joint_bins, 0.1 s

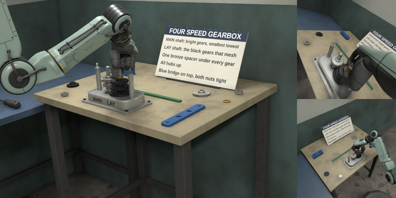R joints 21 3 114 33 -96 -38, 516 -28 98, -7 13 -99, 86 51 0, 11, tips 22 35 129, 24 76 130, 8 54 75, -13 51 68. Torso joints 690. Base. Camera -426 -1104 494, 67 67 -32, 69 -72 -6

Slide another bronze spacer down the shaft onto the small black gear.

128 128 128 128 128 128 0 128 128 128 128 128 128 128 128 128 128 128 128 128 128 128 128
